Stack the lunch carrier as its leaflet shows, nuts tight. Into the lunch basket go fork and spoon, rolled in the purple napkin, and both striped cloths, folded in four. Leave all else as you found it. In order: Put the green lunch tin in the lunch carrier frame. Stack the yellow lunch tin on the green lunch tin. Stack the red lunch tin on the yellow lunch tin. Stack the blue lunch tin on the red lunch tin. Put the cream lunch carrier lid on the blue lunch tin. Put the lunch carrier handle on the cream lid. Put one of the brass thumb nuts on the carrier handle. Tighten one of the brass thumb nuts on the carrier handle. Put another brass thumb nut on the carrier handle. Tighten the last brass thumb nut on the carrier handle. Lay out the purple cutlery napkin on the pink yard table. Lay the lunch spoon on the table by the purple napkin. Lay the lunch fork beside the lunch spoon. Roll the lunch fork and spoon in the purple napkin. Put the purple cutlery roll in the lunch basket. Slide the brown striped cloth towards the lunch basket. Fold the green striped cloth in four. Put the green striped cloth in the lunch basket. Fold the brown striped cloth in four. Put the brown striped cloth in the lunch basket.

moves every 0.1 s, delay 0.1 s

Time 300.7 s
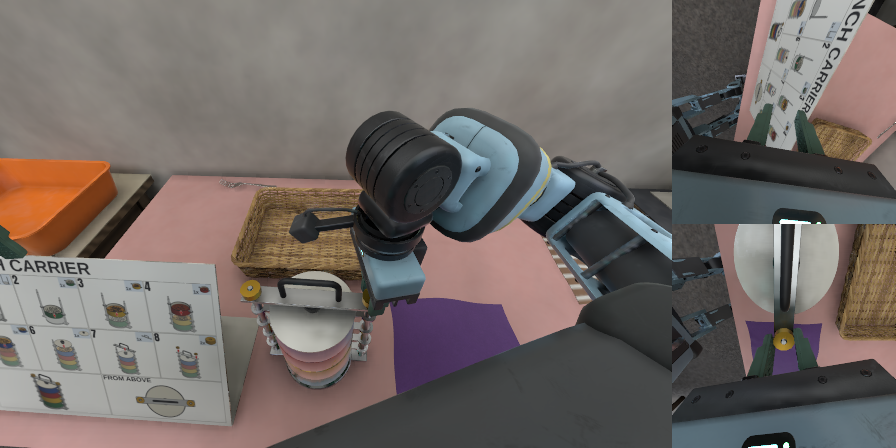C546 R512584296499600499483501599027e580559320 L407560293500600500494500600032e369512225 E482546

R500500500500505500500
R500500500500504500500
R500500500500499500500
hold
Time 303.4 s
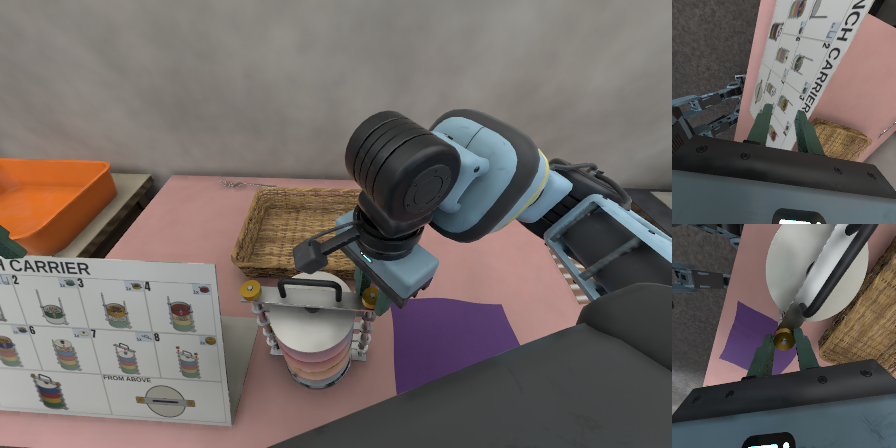C546 R512584296500600499439501580028e579560320 L407560293500600500494500600032e369512225 E482546

R500500500500500500500
hold
R500500500500500500493
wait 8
R500500500500502500500
R500500500500507500500
R500500500500510500500
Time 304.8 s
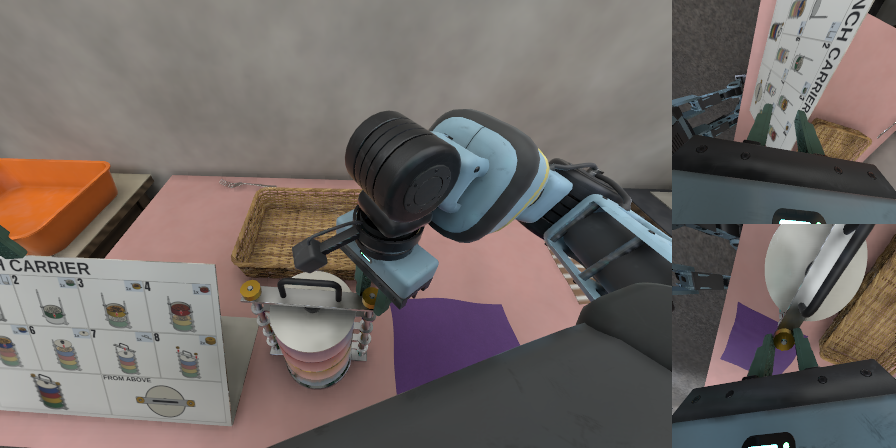C546 R512584296500600499442501581027e579560320 L407560293500600500494500600032e369512225 E482546

R500500500500511500500
R500500500500511500500
R500500500500511500500
R500500500500510500500
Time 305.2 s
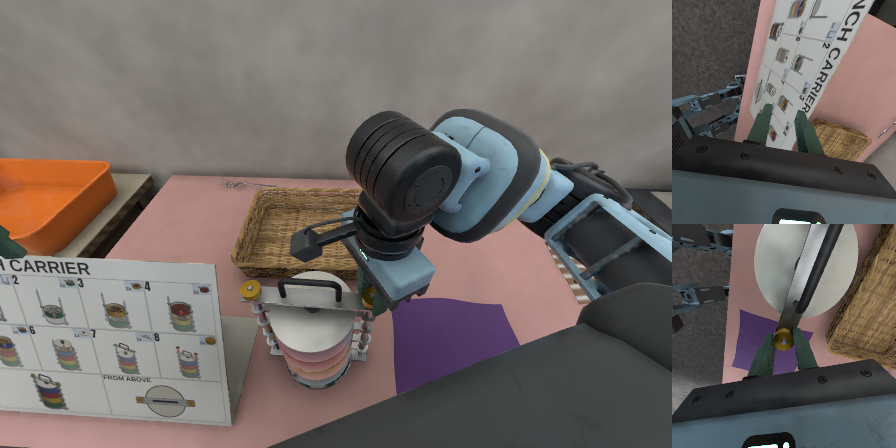C546 R512584296499600499456501590026e579559320 L407560293500600500494500600032e369512225 E482546

R500500500500510500500
R500500500500510500492
R500500500500511500500
R500500500500511500500
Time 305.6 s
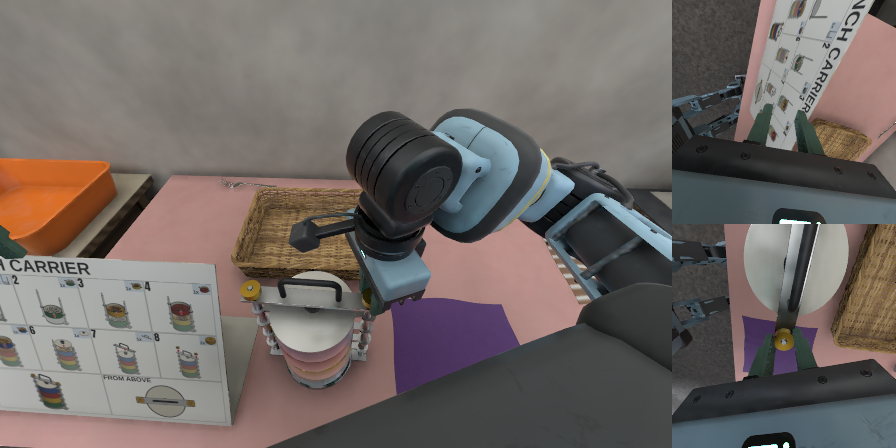C546 R512584296499600499470501595025e580559320 L407560293500600500494500600032e369512225 E482546

R500500500500509500500
R500500500500507500500
R500500500500505500500
R500500500500505500500
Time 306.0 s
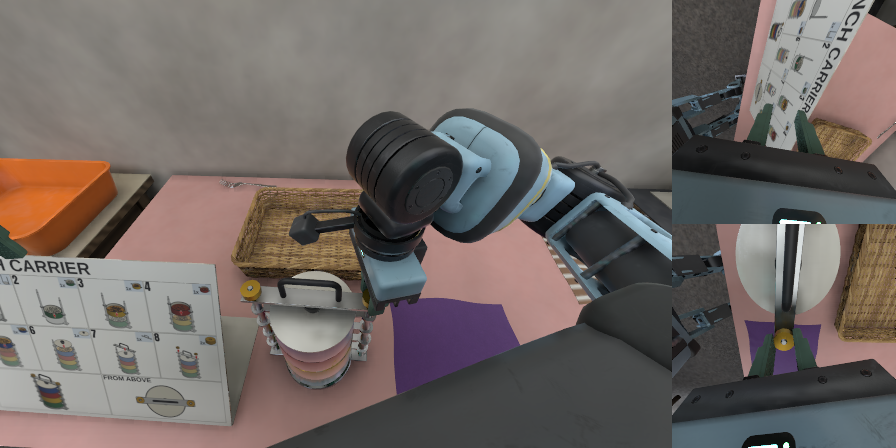C546 R512584296499600499480500598025e580559320 L407560293500600500494500600032e369512225 E482546

R500500500500505500500
R500500500500505500500
R500500500500500500500
hold
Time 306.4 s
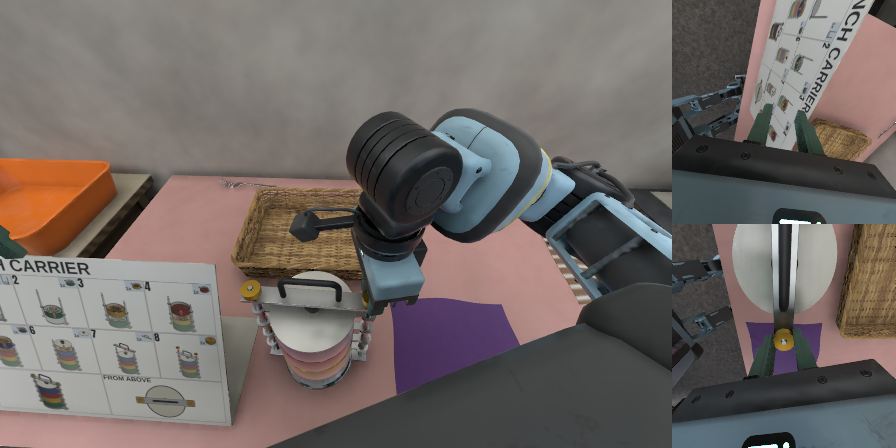C546 R512584296499600499484500599025e580559320 L407560293500600500494500600032e369512225 E482546

hold
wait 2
R500500500500500500517
hold
hold
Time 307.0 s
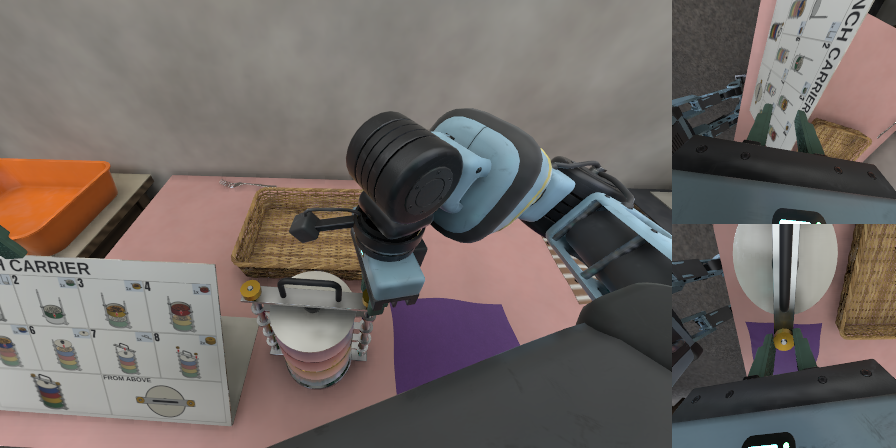C546 R512584296499600499483500599032e580559320 L407560293500600500494500600032e369512225 E482546

hold
hold
R500492500e501488502
R500483500e503474504
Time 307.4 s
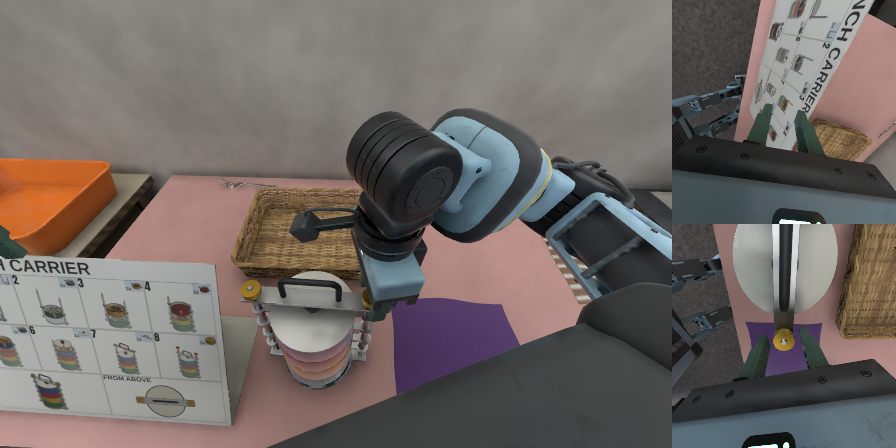C546 R512584296499600499483501599042e580559320 L407560293500600500494500600032e369512225 E482546

R502474501e505464503
R505471503500500500506e510460500
R512476508e521462495
R521485514500502499512e533469490
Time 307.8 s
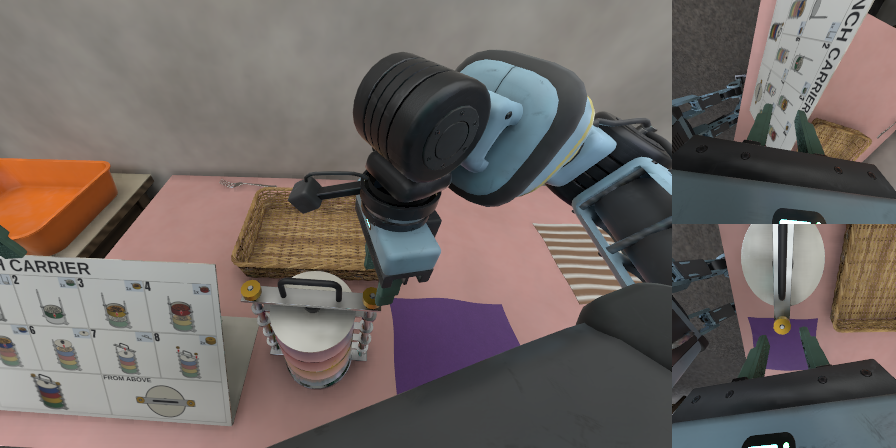C546 R513572297499600500483500599048e582545321 L407560293500600500494500600032e369512225 E482546

R529493519500503499500e542477484
R533498523500503500508e544490481
R535502524500504500500e541501480
R535505523500504499506
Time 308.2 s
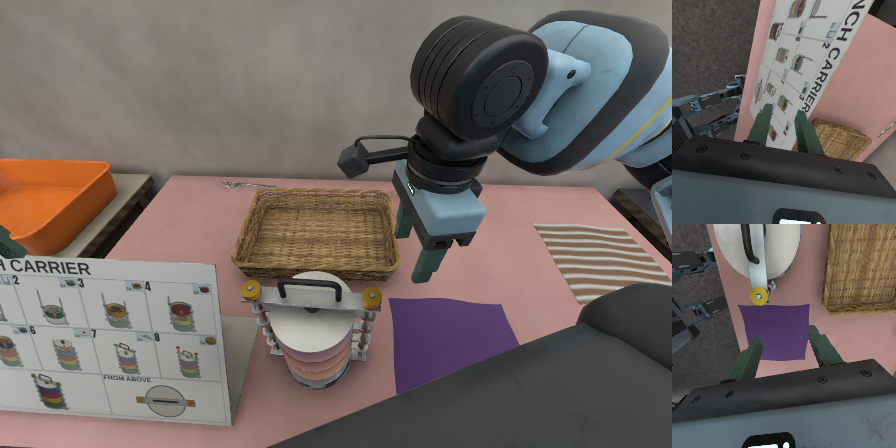C546 R526570306499600500487500599063e599535315 L407560293501600500494500600032e369512225 E482546

R535508520500503499500
R534515516500503500505
R533521513501503500500
R533525509501503499505
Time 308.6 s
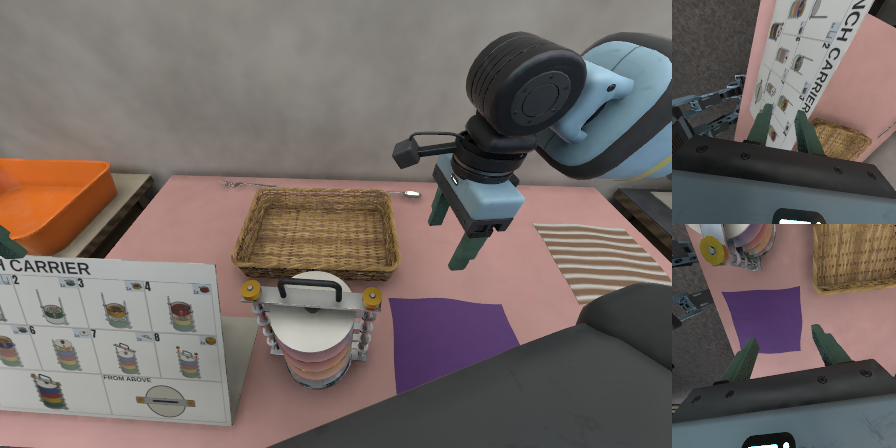C546 R542575314499600500492500600074e615539305 L407560293501600500494500600032e369512225 E482546

R533526508500503500500
R532526508500503500505
R532527508500503500500
R532527508500503500505
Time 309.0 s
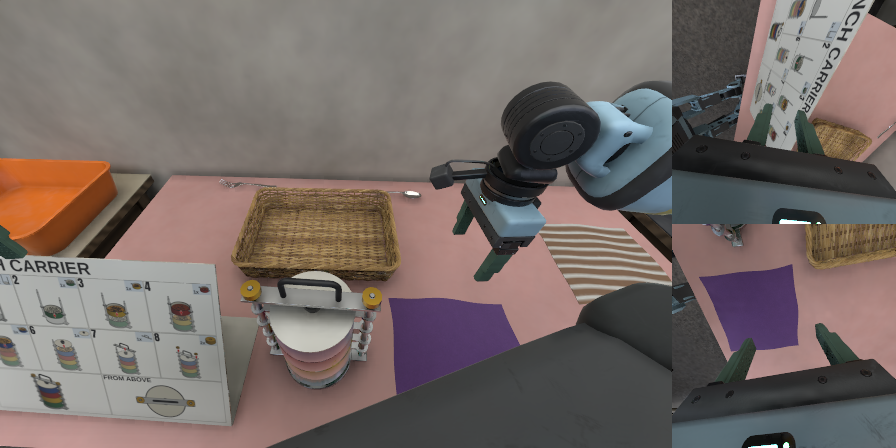C546 R556587318500600500497500600084e627543293 L407560293501600500494500600032e369512225 E482546

R533526508500503500500
R532527507500503500504
R530528503500503500500
R528529499500503500500
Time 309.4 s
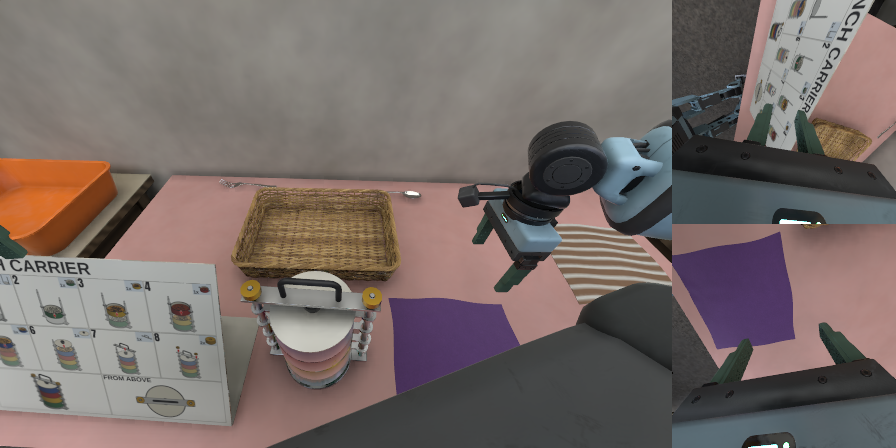C546 R571599321500600499501501600093e635544281 L407560293501600500494500600032e369512225 E482546

R523530492
R519532485501501500500
R517533481501501500500
R516533479500501500500
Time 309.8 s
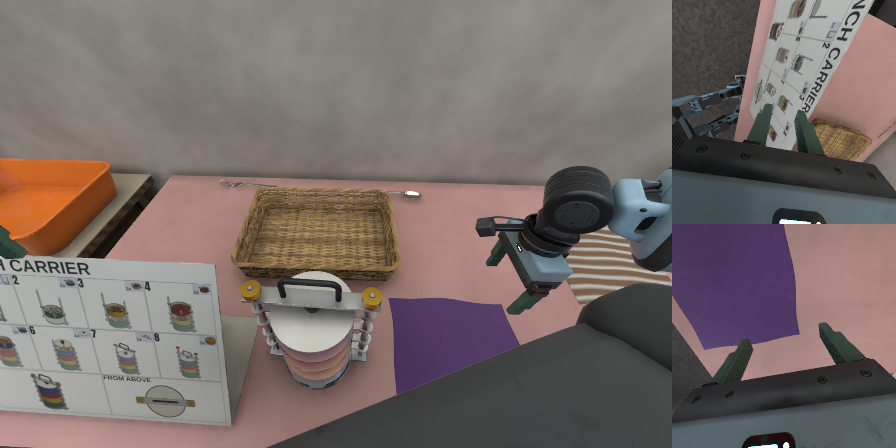C546 R581613316500600500504500600093e640543270 L407560293501600500494500600032e369512225 E482546

R515534479500501500500
R513534481500502500500
R509531484
R505527487
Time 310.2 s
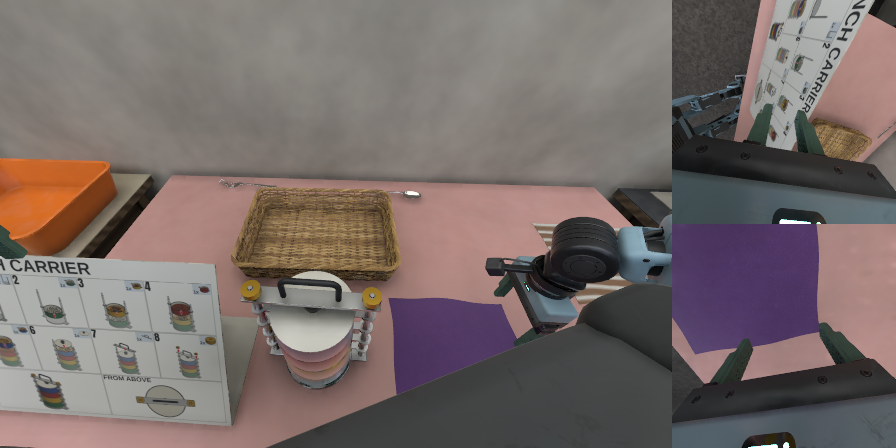C546 R587628307500600500506500600093e643541264 L407560293501600500494500600032e369512225 E482546

R502521491
R501515494
R500508497
hold
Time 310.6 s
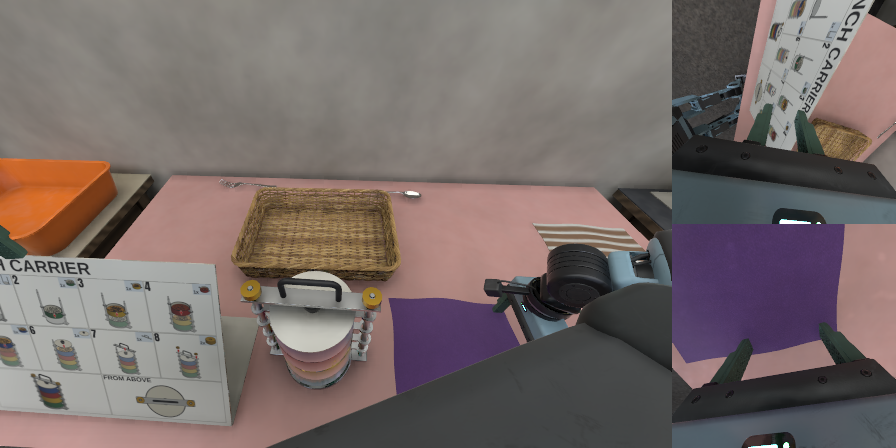C546 R588637304500600500506500600093e642542264 L407560293500600500494500600032e369512225 E482546

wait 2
R500501500
R500503500
R500505500
R500506500
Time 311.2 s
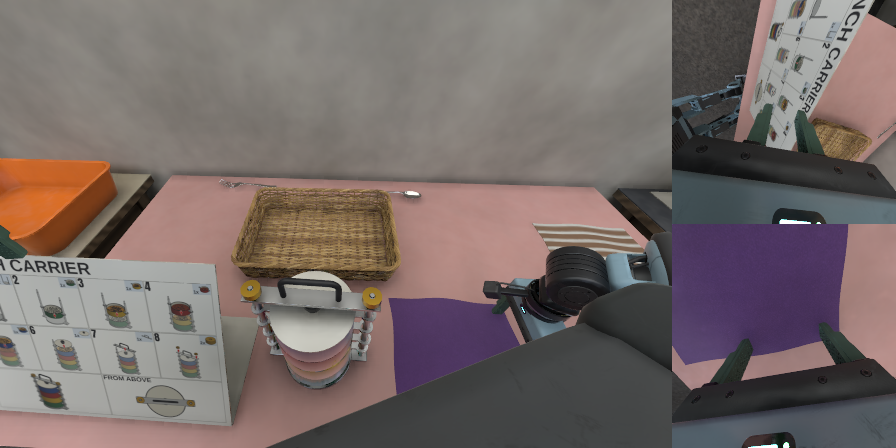C546 R588637304500600500506500600093e642542265 L407560293500600500494500600032e369512225 E482546

R500506500
R500505500
R500505500
R500506500
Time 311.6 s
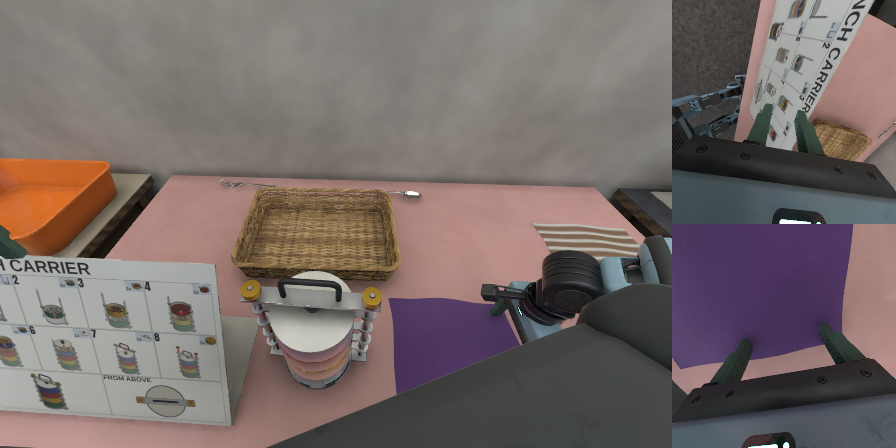C546 R588640304500600500506500600093e642543266 L407560293500600500494500600032e369512225 E482546

R500506500
R500500500
hold
hold
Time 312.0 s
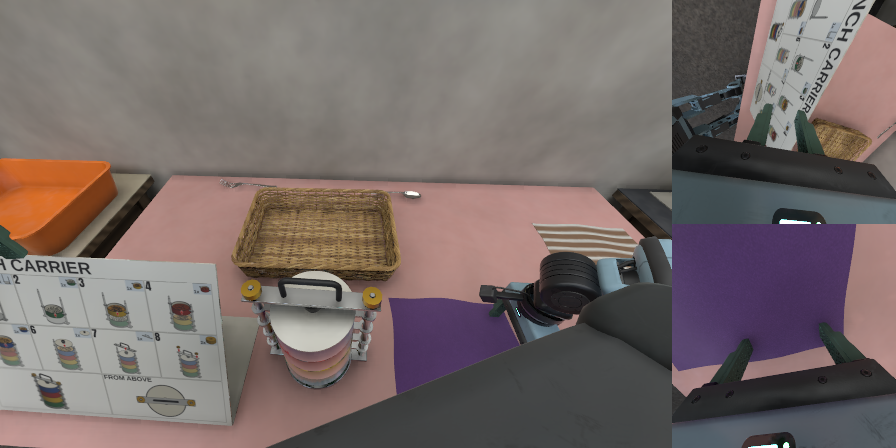C546 R588641304500600500506500600093e642544267 L407561293501600500494500600032e369512225 E482546

hold
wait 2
R501500500
R504501501
R507501503
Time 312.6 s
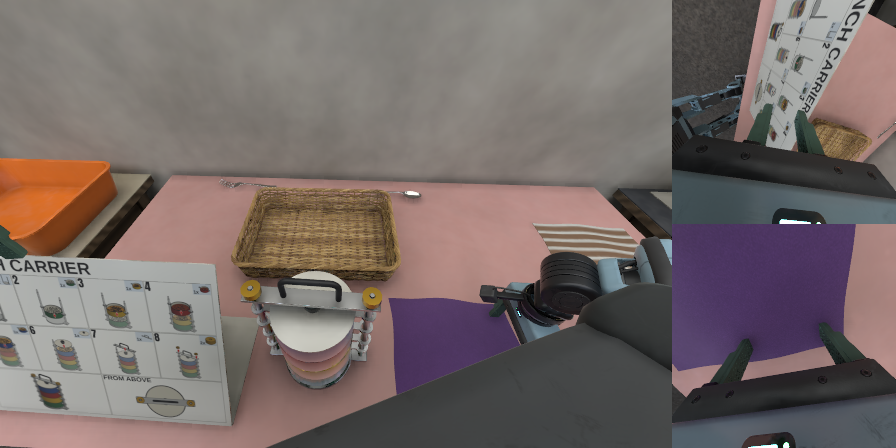C546 R588641304500600500506500600093e642544266 L407560293500600500494500600032e369512225 E482546

R512502504
R516502505
R518502506
R520502507
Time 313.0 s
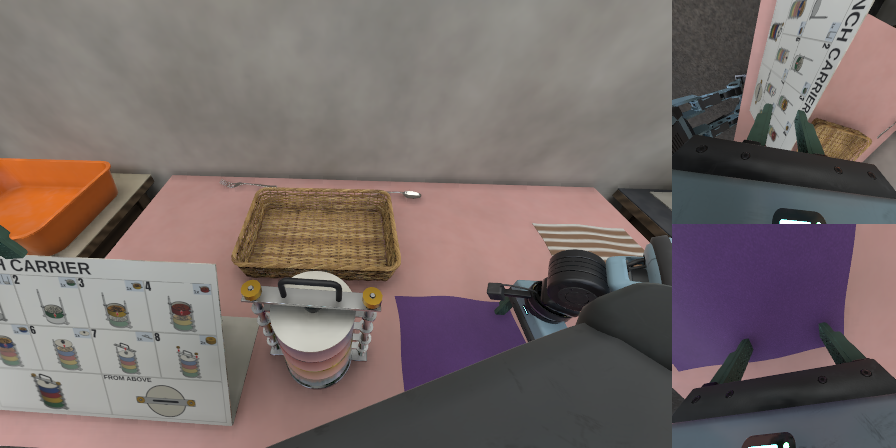C546 R593641305500600500506500600093e643542265 L407560293501600500494500600032e369512225 E482546

R520502507
R520502507
R521502507
R521502506
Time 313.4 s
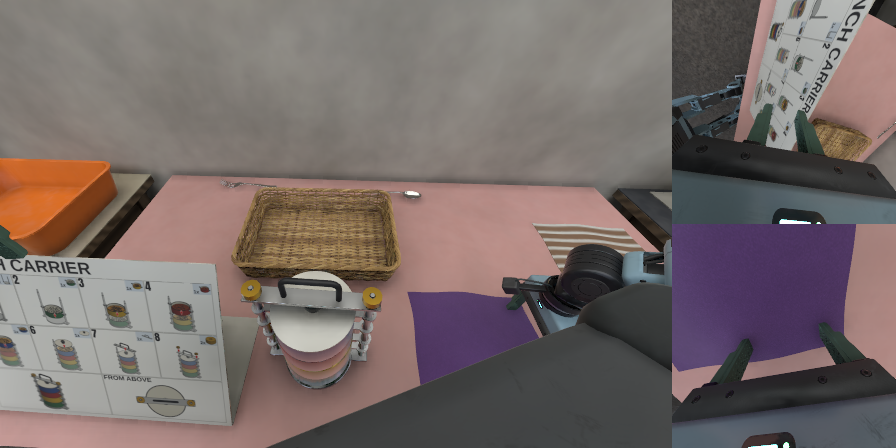C546 R601641308500600500506500600093e643540262 L407560293501600500494500600032e369512225 E482546

R520502506
R520502507
R521502507
R521502507
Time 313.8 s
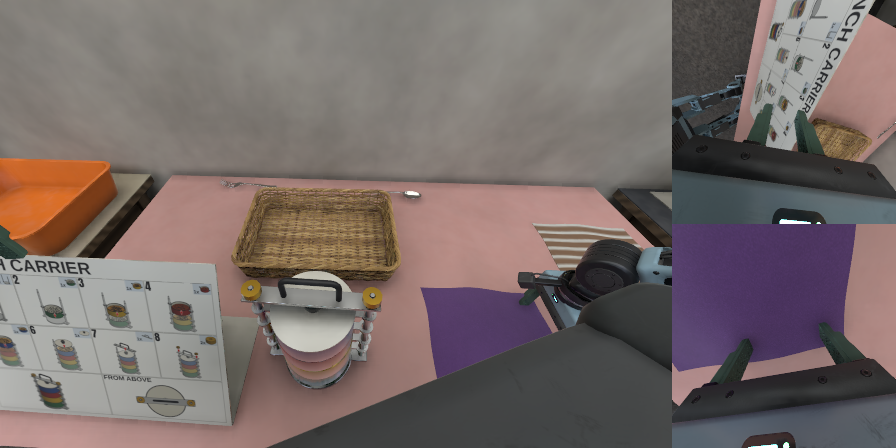C546 R610641311500600500506500600093e644538260 L407560293501600500494500600032e369512225 E482546

R520502507
R520502507
R518502506
R515502505
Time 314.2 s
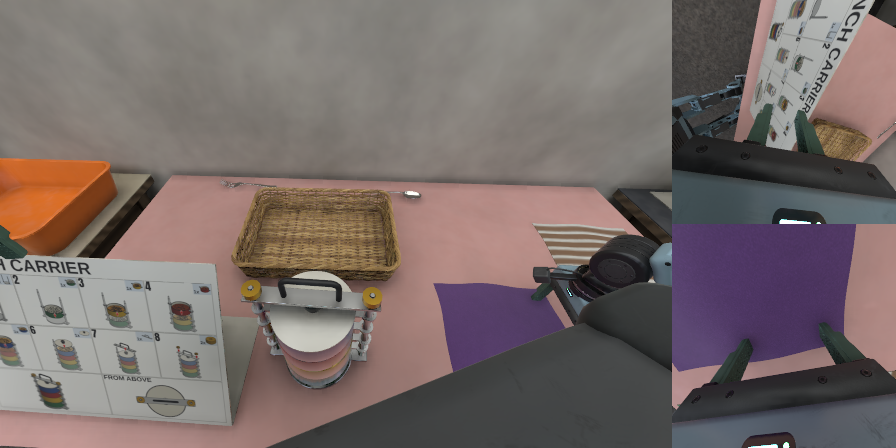C546 R619641314500600500506500600093e644537259 L407560293501600500494500600032e369512225 E482546

R512502504
R509502503
R505502501
hold
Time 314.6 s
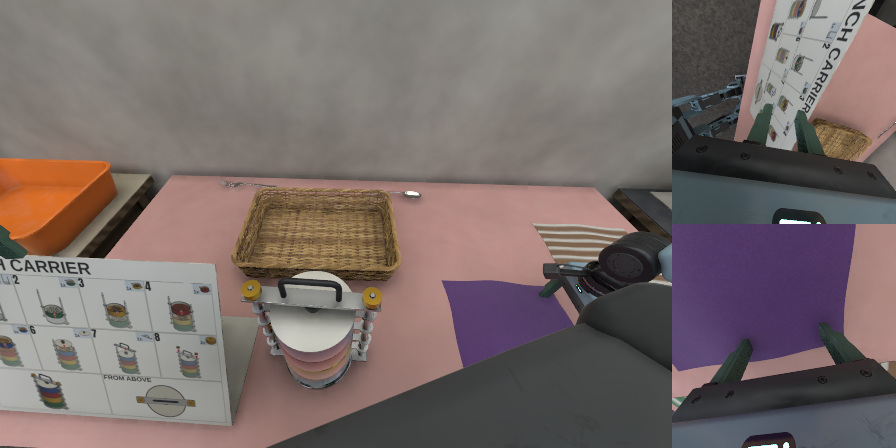C546 R624641315500600500506500600093e644537259 L407560293501600500494500600032e369512225 E482546

R501502500
hold
R501501500
R500495500
R499486501500500500497
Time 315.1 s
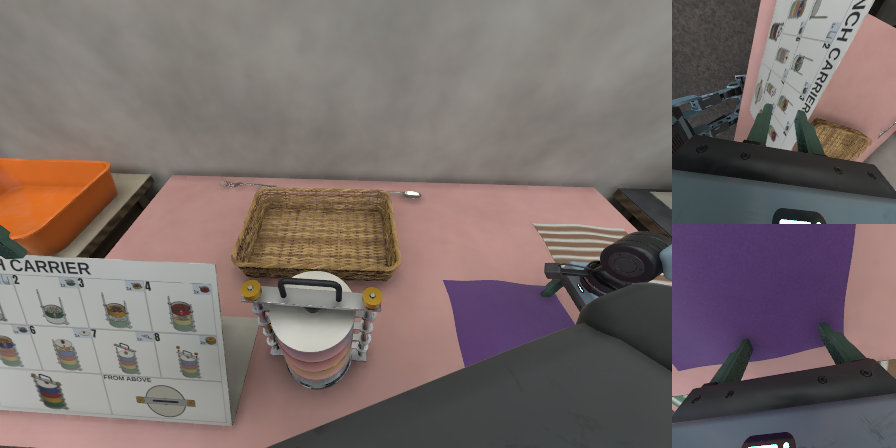C546 R624640315500600500506500600093e644537259 L407560293500600500494500600032e369512225 E482546

R496478504
R492475509500500500496
R485478517500501500500
R479482524500502500495
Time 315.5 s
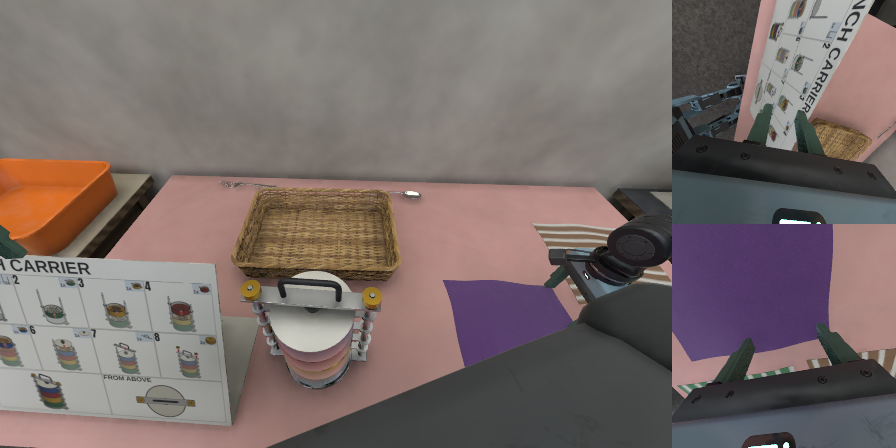C546 R622631318500600500506500600087e644535257 L407560293500600500494500600032e369512225 E482546

R475485528500503500500
R473487530500503500494
R472487530500502500500
R473487531500502500495
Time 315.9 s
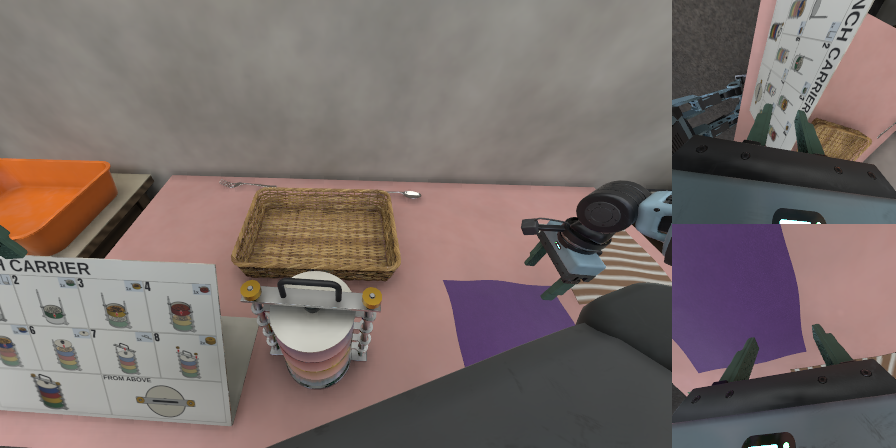C546 R610624331500600500510500599076e642540265 L407560293500600500494500600032e369512225 E482546

R473487531500503500500
R473487531500503500495
R473488531500502500500
R473490530500502500495
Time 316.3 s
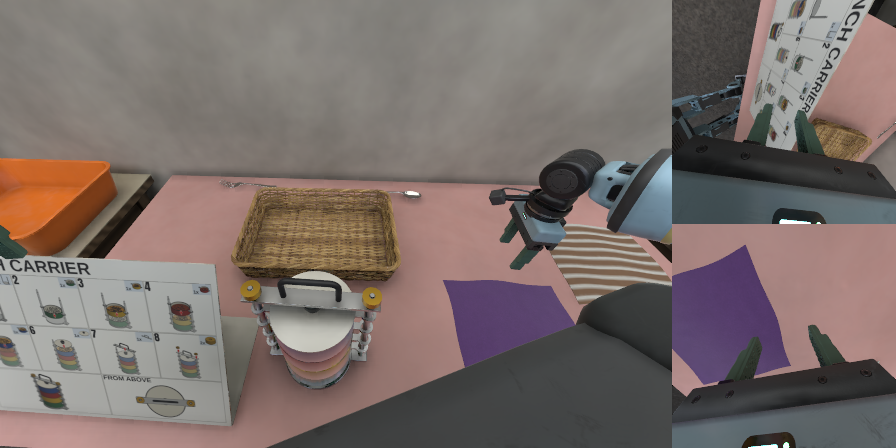C546 R598619345500600500514500599066e637547277 L407560293500600500494500600032e369512225 E482546

R472493531500503500500e479510531
R472496532500503500494
R471498532501503500500
R471501532501503500495
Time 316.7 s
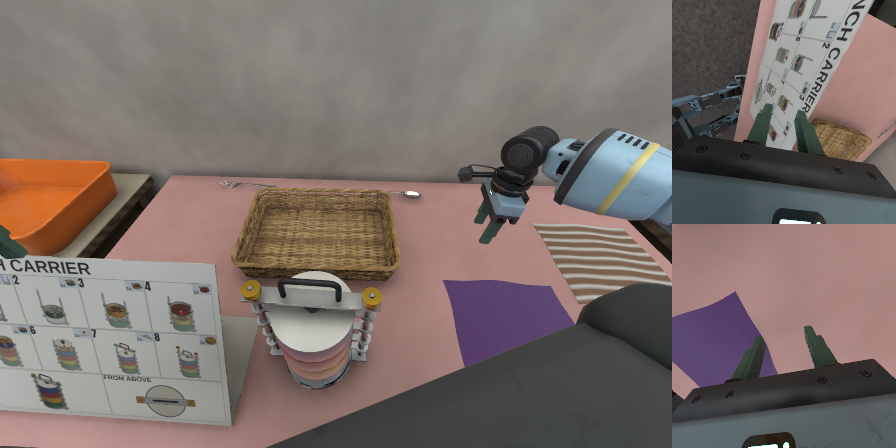C546 R586616359500600499518501598055e628553291 L407560293500600500494500600032e369512225 E482546

R472500532500503500500
R472500532500503500495
R471500532501503500500
R471500532501503500497
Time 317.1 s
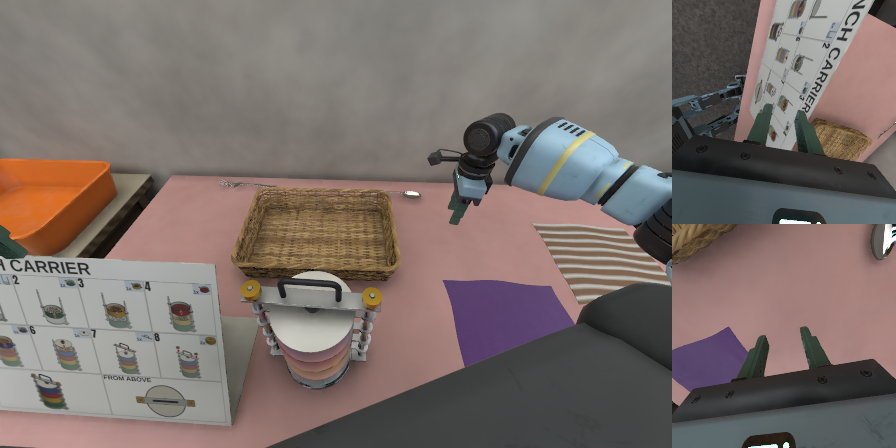C546 R573616373500600500523501597045e614557304 L407560293500600500494500600032e369512225 E482546

R475500528
R478500524500502500500e467497518
R484500518
R489500513
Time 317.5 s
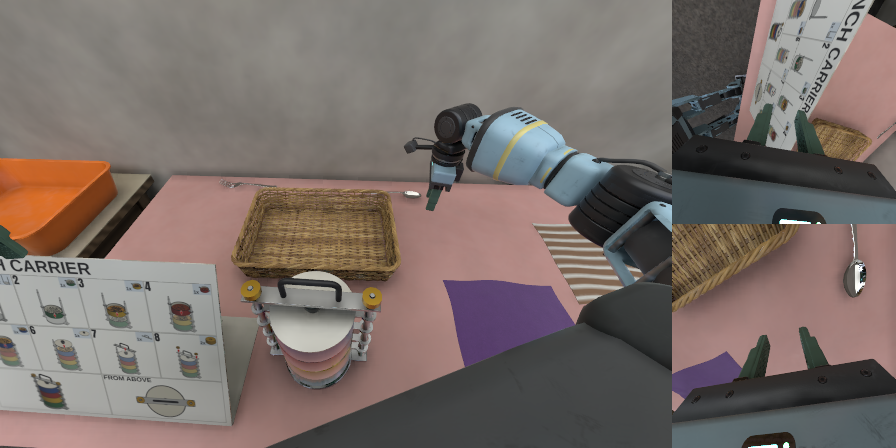C546 R563616384500600499526501596042e598558314 L407560293500600500494500600032e369512225 E482546

R494501507501501500500
R498500503501501500497
hold
hold
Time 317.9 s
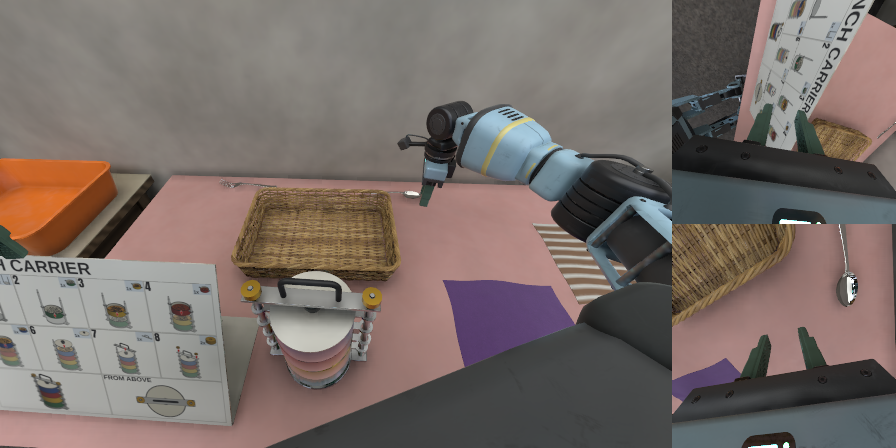C546 R560616387500600500527500596039e592558317 L407561293500600500494500600032e369512225 E482546

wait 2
B503498501
B512492506
B525484513
R501503504499500500500 B537477519
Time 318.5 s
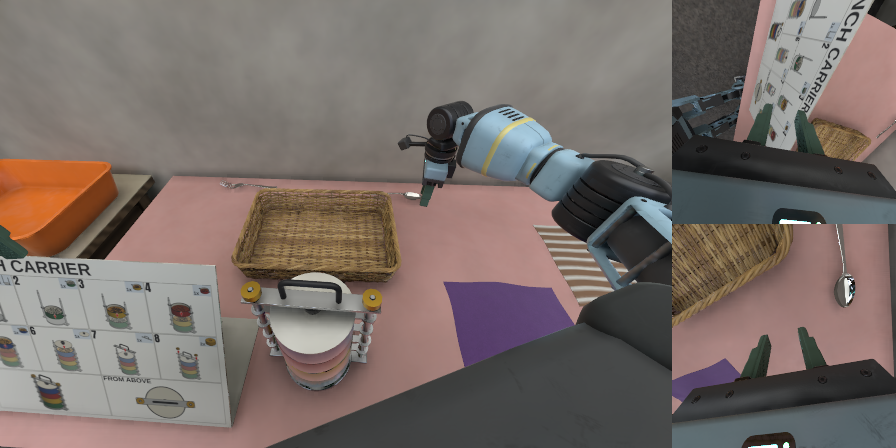C546 R560615388500600501527499596039e593558318 L407560293501600500494500600032e369512226 E482546

B542474521
R500502502 B540475520
B532480516
B520488509
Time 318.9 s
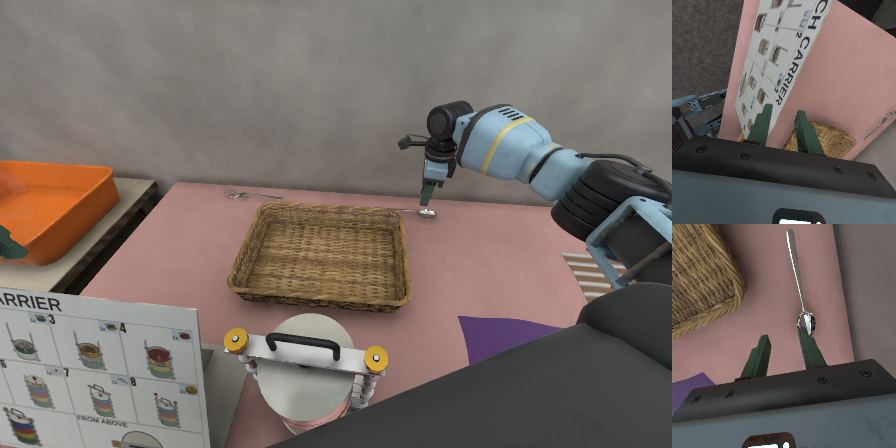C546 R560616387500600500527500596039e592557316 L407561293500600500494500600032e369512224 E482546

hold
R499498497
hold
hold
